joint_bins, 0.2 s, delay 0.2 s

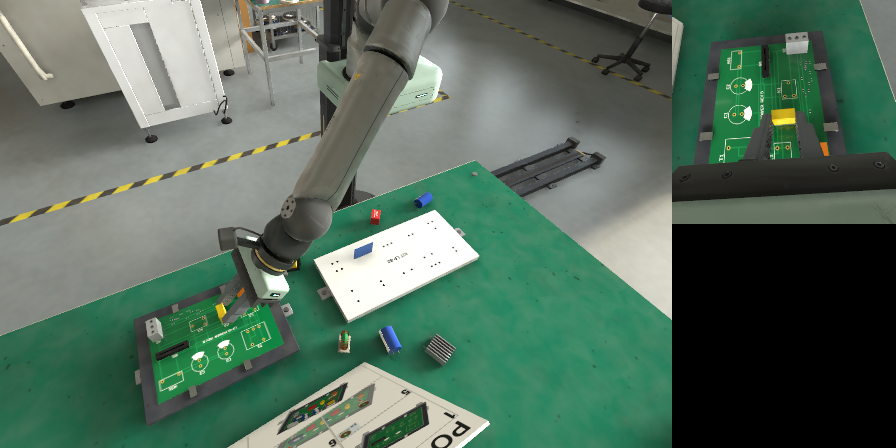R joints 22 67 -33 74 -25 19 -97, 518 -567 54, 0 -70 -71, -100 0 0, 25. Torso joints 540. Camera 825 -525 578, -57 31 -76, 46 89 2

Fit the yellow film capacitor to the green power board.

128 129 128 127 128 128 128 0 128
